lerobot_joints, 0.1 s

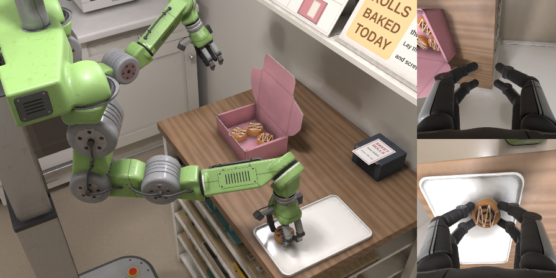R joints 28 -13 86 29 44 -122 -74, 489 -404 889, 7 0 -100, 3 100 0, 39, tips 18 -28 146, 18 27 146, -18 27 146, -18 -28 146. L joints 17 10 74 36 64 -129 -54, 630 290 1032, 34 -20 -92, 3 98 -21, 30, tips 19 23 146, 18 -23 147, -18 -23 146, -18 23 147. Torso joints 705. Base. Camera -59 -1092 1973, 33 69 -65, 89 -45 -3
{"right_j1.pos": 28.0, "right_j2.pos": -12.9, "right_j3.pos": 86.1, "right_j4.pos": 28.7, "right_j5.pos": 43.7, "right_j6.pos": -121.5, "right_j7.pos": -74.3, "right_grip.pos": 31, "right_thumb_x.pos": 18.3, "right_thumb_y.pos": -28.2, "right_thumb_z.pos": 146.4, "right_index_x.pos": 18.4, "right_index_y.pos": 27.3, "right_index_z.pos": 146.2, "right_middle_x.pos": -18.4, "right_middle_y.pos": 27.1, "right_middle_z.pos": 146.3, "right_ring_x.pos": -18.4, "right_ring_y.pos": -28.2, "right_ring_z.pos": 146.1, "left_j1.pos": 17.2, "left_j2.pos": 10.2, "left_j3.pos": 73.6, "left_j4.pos": 36.0, "left_j5.pos": 64.2, "left_j6.pos": -129.4, "left_j7.pos": -53.6, "left_grip.pos": 24, "left_thumb_x.pos": 18.5, "left_thumb_y.pos": 22.8, "left_thumb_z.pos": 146.4, "left_index_x.pos": 18.4, "left_index_y.pos": -23.0, "left_index_z.pos": 146.6, "left_middle_x.pos": -18.4, "left_middle_y.pos": -22.7, "left_middle_z.pos": 146.2, "left_ring_x.pos": -18.4, "left_ring_y.pos": 23.0, "left_ring_z.pos": 146.8, "t1.pos": 705.2, "forward.pos": 0.0, "left.pos": 0.0, "turn_left.pos": 0.0}

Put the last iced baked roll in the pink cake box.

{"right_j1.pos": 27.4, "right_j2.pos": -13.4, "right_j3.pos": 88.1, "right_j4.pos": 29.7, "right_j5.pos": 45.9, "right_j6.pos": -125.3, "right_j7.pos": -71.4, "right_grip.pos": 29, "right_thumb_x.pos": 18.3, "right_thumb_y.pos": -27.0, "right_thumb_z.pos": 146.0, "right_index_x.pos": 18.4, "right_index_y.pos": 26.0, "right_index_z.pos": 146.0, "right_middle_x.pos": -18.4, "right_middle_y.pos": 25.7, "right_middle_z.pos": 146.0, "right_ring_x.pos": -18.4, "right_ring_y.pos": -27.0, "right_ring_z.pos": 145.9, "left_j1.pos": 17.3, "left_j2.pos": 10.5, "left_j3.pos": 74.0, "left_j4.pos": 35.6, "left_j5.pos": 64.6, "left_j6.pos": -129.8, "left_j7.pos": -53.2, "left_grip.pos": 24, "left_thumb_x.pos": 19.0, "left_thumb_y.pos": 22.9, "left_thumb_z.pos": 146.3, "left_index_x.pos": 18.4, "left_index_y.pos": -23.3, "left_index_z.pos": 146.7, "left_middle_x.pos": -18.4, "left_middle_y.pos": -22.1, "left_middle_z.pos": 146.3, "left_ring_x.pos": -18.4, "left_ring_y.pos": 22.1, "left_ring_z.pos": 146.3, "t1.pos": 701.8, "forward.pos": 0.0, "left.pos": 0.0, "turn_left.pos": 0.0}
